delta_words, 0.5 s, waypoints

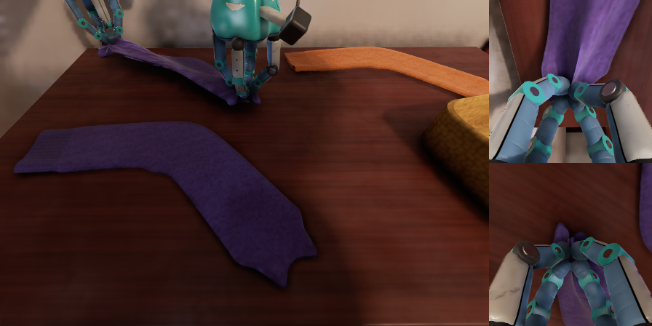R 2 185 296, 1 100 0, -97 1 24, 4, tips 0 -9 122, 8 0 122, 0 8 122, -7 0 122. L -265 180 463, 1 100 1, 68 0 -73, 0, tips 0 6 121, 9 0 124, 0 -8 124, -4 0 123. Base. Head 0 51. Camera 988, 0 78 63, 100 0 0

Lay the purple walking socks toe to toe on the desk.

R left 29 up 87 near 64 ccw 1 close 4t500529476i461500461m500462462r537500461 L left 25 up 90 near 74 ccw 1 close 1t500474478i457500456m500541457r537500459 B500500500
